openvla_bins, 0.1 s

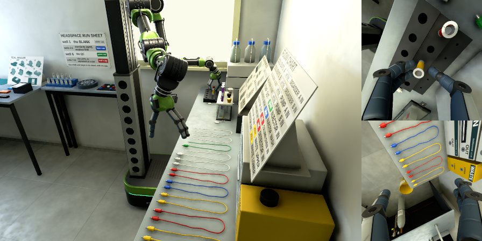R -47 48 840, 16 97 19, 85 -4 -53, 126, tips 0 -75 146, 12 74 147, -12 74 147. L 273 -258 1926, -7 89 44, 96 -6 27, 27, tips 0 23 145, 12 -22 147, -12 -22 147. Base. Camera 757, -3 -88 -47

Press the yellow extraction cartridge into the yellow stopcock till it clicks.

128 128 128 128 128 128 255 128 128 128 128 128 128 128 128 128 128 128 128 128 128 128 46 128 125 128 128 131 128 128 132 128 128 128 128
